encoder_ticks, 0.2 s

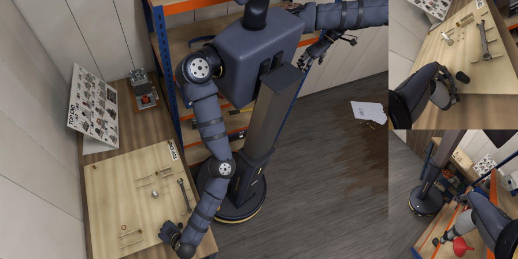R joints 72 143 -118 115 123 -70 -132, 17 -466 242, 0 0 -100, 13 99 0, 96, tips 15 -12 123, 21 106 124, 4 106 125, -13 107 122, -28 104 102. L joints -50 9 77 48 100 -74 -117, -179 540 9, 2 0 -100, -99 -16 -2, 5, tips 18 -32 106, 18 -61 108, 6 -44 64, -10 -41 57, -22 -41 51. Torso joints 931. Base. Camera -428 561 1135, 46 -30 -83, -59 -81 -4
2868,3675,707,3361,3453,1254,548,96,15,-12,123,21,106,124,4,106,125,-13,107,122,-28,104,102,1477,2148,2921,2593,3191,1205,715,5,18,-32,106,18,-61,108,6,-44,64,-10,-41,57,-22,-41,51,931,0,0,2048

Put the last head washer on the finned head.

2868,3675,707,3361,3453,1254,547,96,15,-12,123,21,106,124,4,106,125,-13,107,122,-28,104,102,1451,2124,2927,2663,3193,1198,759,3,17,-32,106,18,-57,107,6,-44,66,-10,-42,59,-22,-41,53,931,0,0,2048
